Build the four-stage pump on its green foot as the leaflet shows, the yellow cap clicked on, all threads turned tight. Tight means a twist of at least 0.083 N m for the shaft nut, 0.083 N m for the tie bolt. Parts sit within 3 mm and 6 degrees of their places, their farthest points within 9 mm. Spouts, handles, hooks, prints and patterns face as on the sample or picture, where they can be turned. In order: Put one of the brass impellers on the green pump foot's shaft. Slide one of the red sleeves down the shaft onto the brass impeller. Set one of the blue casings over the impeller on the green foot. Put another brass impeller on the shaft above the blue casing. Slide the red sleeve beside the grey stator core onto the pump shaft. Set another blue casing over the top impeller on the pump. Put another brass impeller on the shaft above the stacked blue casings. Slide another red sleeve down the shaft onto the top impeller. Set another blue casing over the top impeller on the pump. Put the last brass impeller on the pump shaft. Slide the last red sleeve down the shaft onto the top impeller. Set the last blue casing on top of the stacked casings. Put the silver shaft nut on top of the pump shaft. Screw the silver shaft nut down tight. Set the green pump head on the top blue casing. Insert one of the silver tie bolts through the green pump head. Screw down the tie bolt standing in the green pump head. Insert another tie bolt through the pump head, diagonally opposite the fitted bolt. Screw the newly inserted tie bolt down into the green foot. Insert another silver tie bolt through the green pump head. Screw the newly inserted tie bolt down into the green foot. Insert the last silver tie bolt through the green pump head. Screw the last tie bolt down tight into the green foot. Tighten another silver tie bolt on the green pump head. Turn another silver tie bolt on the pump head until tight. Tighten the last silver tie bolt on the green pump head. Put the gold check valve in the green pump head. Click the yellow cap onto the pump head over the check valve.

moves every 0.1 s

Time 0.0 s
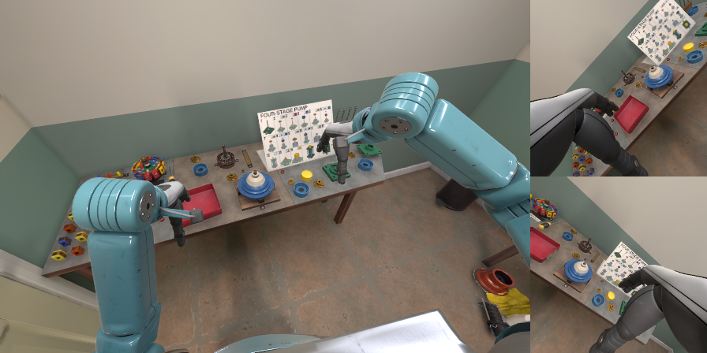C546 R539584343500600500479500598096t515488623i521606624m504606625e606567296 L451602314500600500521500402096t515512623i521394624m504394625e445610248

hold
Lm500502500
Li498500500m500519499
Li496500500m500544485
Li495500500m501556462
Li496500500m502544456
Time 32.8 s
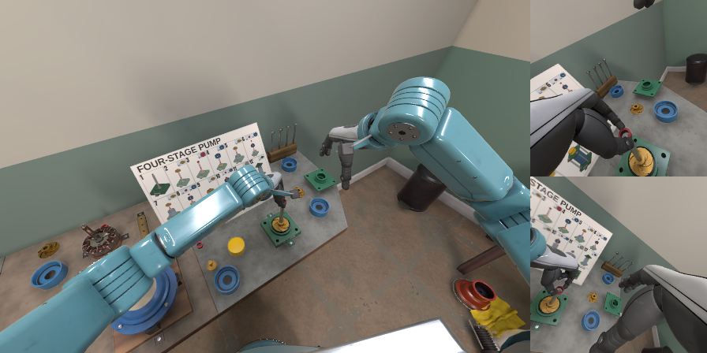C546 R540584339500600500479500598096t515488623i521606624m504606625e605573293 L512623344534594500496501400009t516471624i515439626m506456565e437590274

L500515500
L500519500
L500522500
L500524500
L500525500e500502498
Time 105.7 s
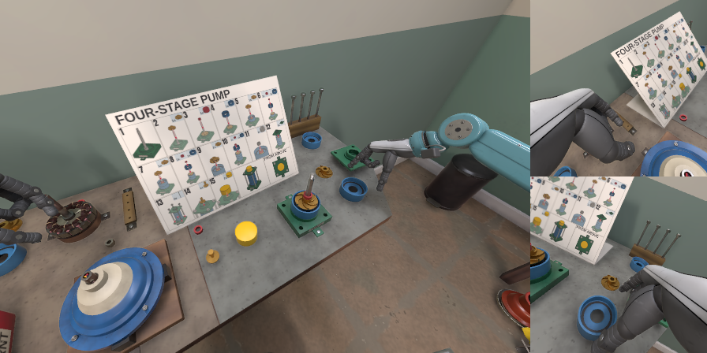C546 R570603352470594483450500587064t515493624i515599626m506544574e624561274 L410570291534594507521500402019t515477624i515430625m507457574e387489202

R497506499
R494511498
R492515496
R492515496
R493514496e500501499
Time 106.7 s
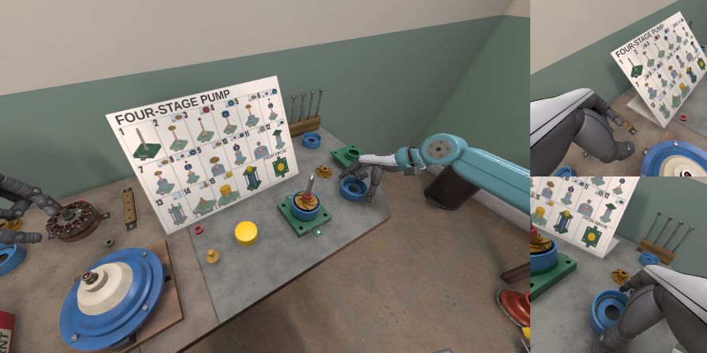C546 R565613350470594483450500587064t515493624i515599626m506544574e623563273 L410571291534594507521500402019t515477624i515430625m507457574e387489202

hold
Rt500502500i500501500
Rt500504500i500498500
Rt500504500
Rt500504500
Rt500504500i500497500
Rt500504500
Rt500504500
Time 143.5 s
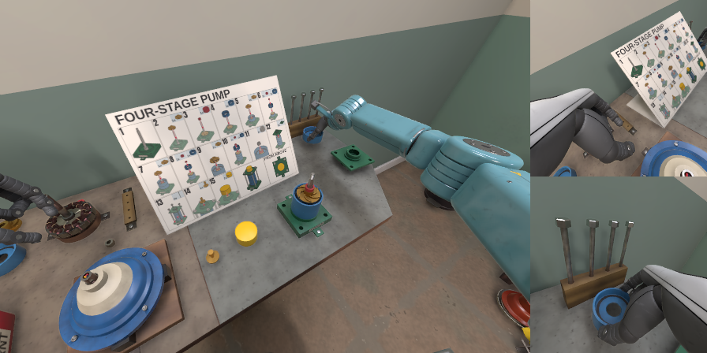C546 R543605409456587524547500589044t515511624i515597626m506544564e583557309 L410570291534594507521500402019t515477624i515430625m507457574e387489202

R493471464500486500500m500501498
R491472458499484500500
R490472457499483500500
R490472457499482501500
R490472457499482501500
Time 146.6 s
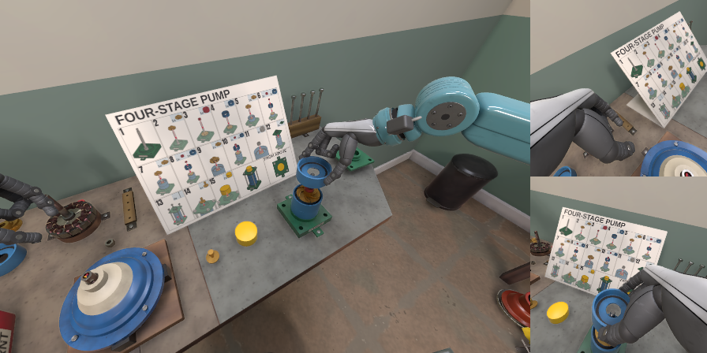C546 R527576329456586475451500587045t514510625i515596626m506545562e622545281 L410571291534594507521500402019t515477624i515430625m507457574e387489202

R500518500
R500518500t502516499
R500518500
R500516500
R500515500t502518498
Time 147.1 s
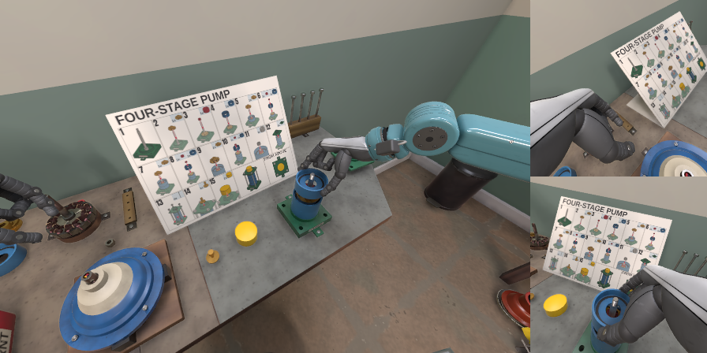C546 R527586329456586475451500587046t515510625i514596626m506545562e622547281 L410571291534594507521500402019t515477624i515430625m507457574e387489202

R500513500
R500512500
R500509500t501517498
R500507500
R500504500
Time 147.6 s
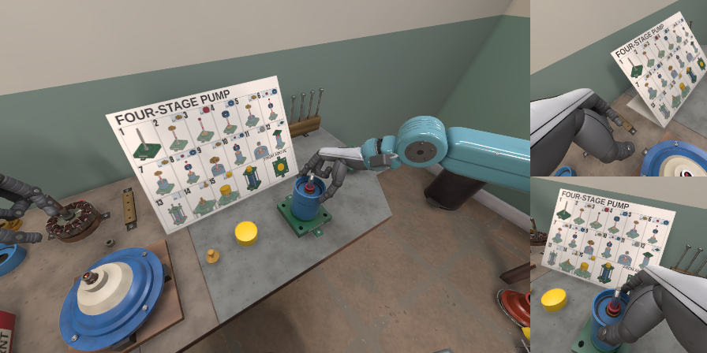C546 R527591329456586476451499587045t516510625i514596626m506545562e622549281 L410571291534594507521500402019t515477624i515430625m507457574e387489202

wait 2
Rt500509500i501496501
Rt499500500i500501500
Rt500499500
R500501500t500499500i499502499
Rt501498500i500502499
Rt500498500i500502499
Rt500498500i500503499
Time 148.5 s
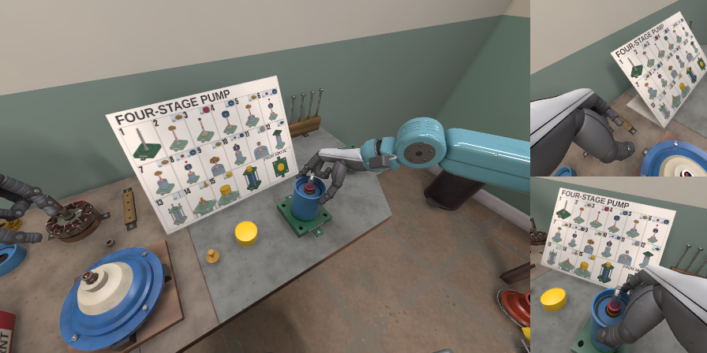C546 R527592329456586476451499587049t516506625i515596626m506545562e622549281 L410571291534594507521500402019t515477624i515430625m507457574e387489202

Ri500504499
Ri500505499
hold
R503496501t500496500i500503499m500499503 L495502501500499500500t500498500i500502500
R507489504t500491500m500499507 L487506503500496499500t501494499i501506499m500500498
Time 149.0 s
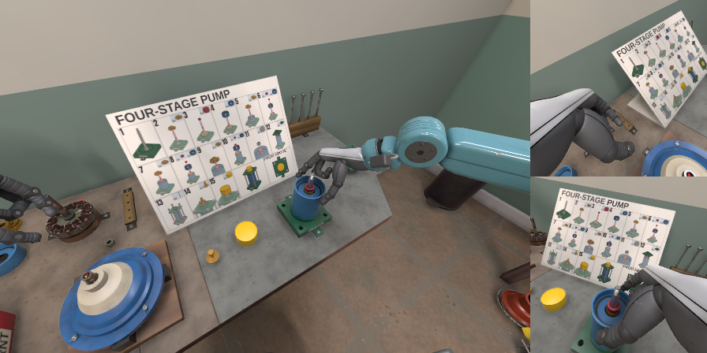C546 R528591329456586476451499587054t516504625i515601625m506544564e622549281 L408571291534594508523500403018t515476624i515430625m507457574e387489202

R513482508m500499509 L476510505501493499500t500498500i500502500m499500500
R520477511i500499500m500499507 L467514507501491498500t500501500i500499500
R528480512501498498500m500500505 L459517508502489498500t500503501
R534489511503496495500i500497501 L453520509502487498500
R536499508504494493500i500497500m500501502 L450521510502486498500
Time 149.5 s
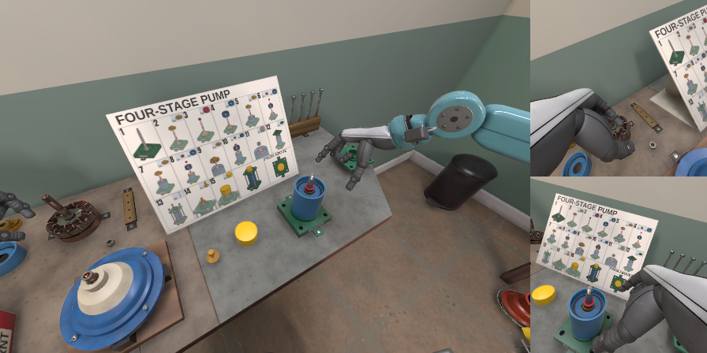C546 R541582335461589477448499585060t516496625i515600625m506543573e625545276 L389580296535592517541501409018t515476624i516431625m506457574e382494206

R533505506504493492500 L450521511501486498500
R527508504504494493500 L449521510502486498500
R522508503504495494500i500501500 L449521510502486498500
R516506501503496495500 L449521510502486499500
L450520511502485499500
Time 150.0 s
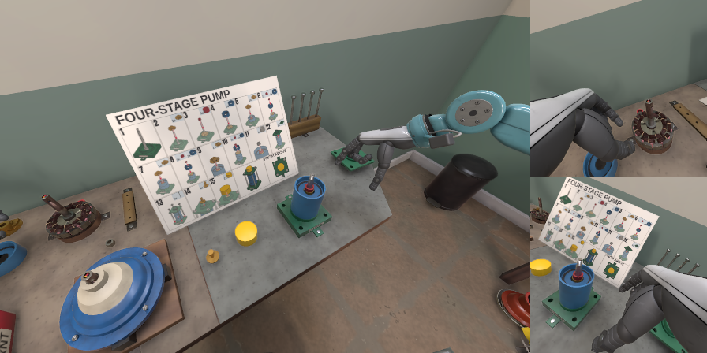C546 R554586337472594479440500580060t516496625i515598625m506544574e627544272 L362591301533590528562502422018t515477624i516431625m506457574e374505211

L450520511502485498500
R500500500 L450520511502486498500
L451520510502487498500e489531511
L454519510501487498500e492529513
L460516509501488499500
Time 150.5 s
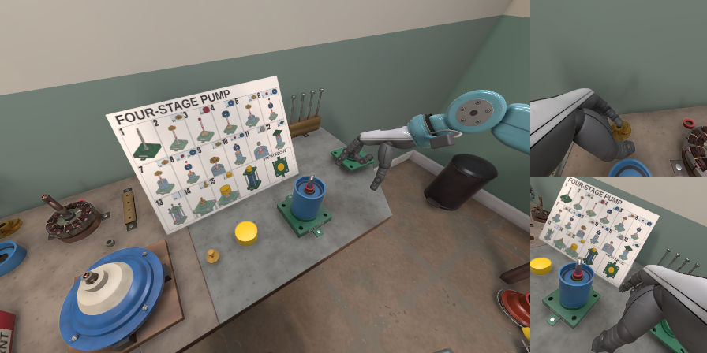C546 R554586337473594479440500580059t516496625i515598626m506544574e627544272 L337601306529588538579500439018t515477624i516430625m506457574e368521216

L465515508501490499500
L470512507502492499500
L475511505502493499500
L483507504501495500500
L492503502
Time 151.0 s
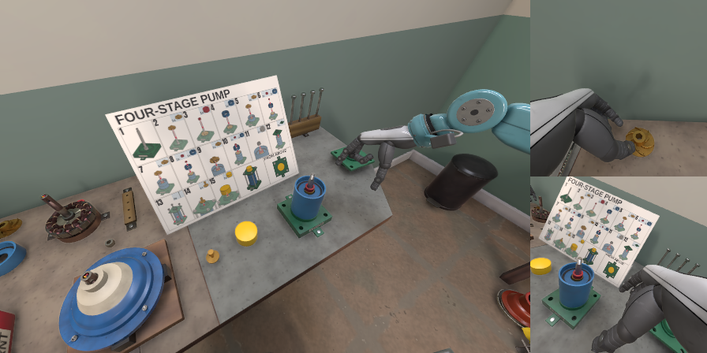C546 R554586337473594479440500580059t516496625i515598626m506544574e628544272 L324606309526587543586500449018t515477624i516430625m506457574e367532221

hold
hold
hold
hold
Le500501500
Re500499500 Le499506495
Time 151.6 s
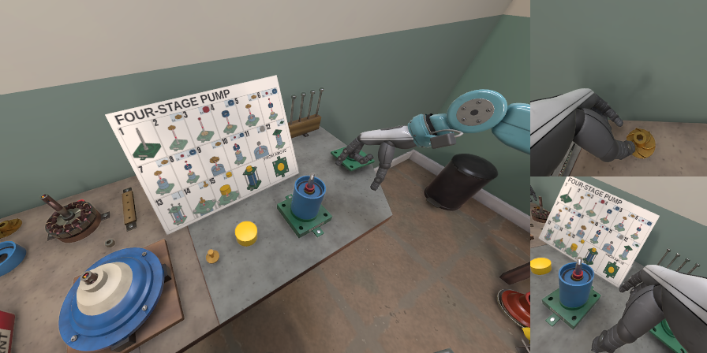C546 R554586337473594479440500580059t516496625i515598626m506544574e627544272 L324606309525587543586500449018t515477624i516430625m506457574e367532221

Le499511493
Le499511493
L500500500e500511492
Le500510493
Le500508495
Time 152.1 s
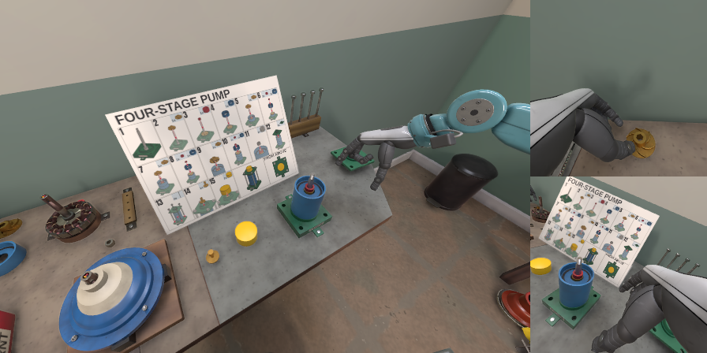C546 R554586337473594479440500580059t516496625i515598626m506544574e627543272 L324606309525587543586500449018t515477624i516430625m506457574e366538218

Le500508496
hold
hold
hold
hold
L502505504
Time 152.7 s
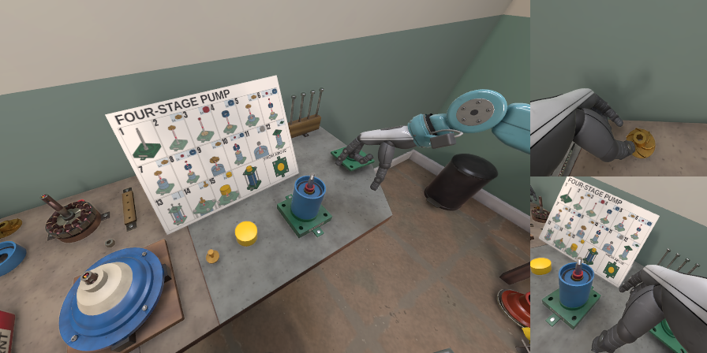C546 R554586337473594479440500580059t516496625i515598626m506544574e627543272 L324606309525587543586500449018t515477624i516430625m506457574e366540217

L504510507500499500500
L506513509
L506513509e501498516
L505512509e502496517
L504510508e502497515
